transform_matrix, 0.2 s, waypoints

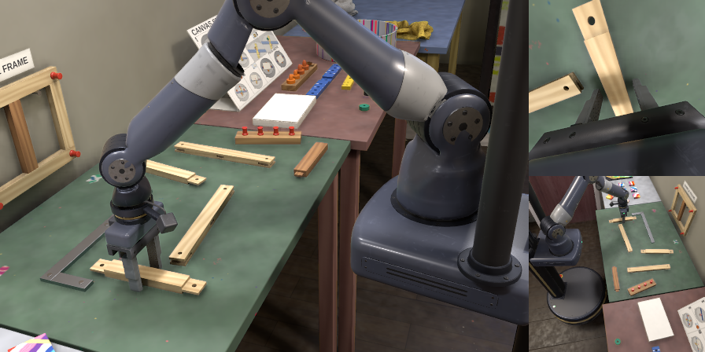R 471 338 14, 0 0 -100, -16 99 0, 53. Base. Camera -142 884 615, 48 -74 -47, -85 -52 -5
matrix: -0.987 -0.159 0.000 0.471 -0.159 0.987 0.000 0.338 0.000 0.000 -1.000 0.014; gripper: 0.053
base: 0.000 0.000 0.000

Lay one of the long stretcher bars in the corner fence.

matrix: -0.987 -0.159 0.000 0.471 -0.159 0.987 0.000 0.338 0.000 0.000 -1.000 0.017
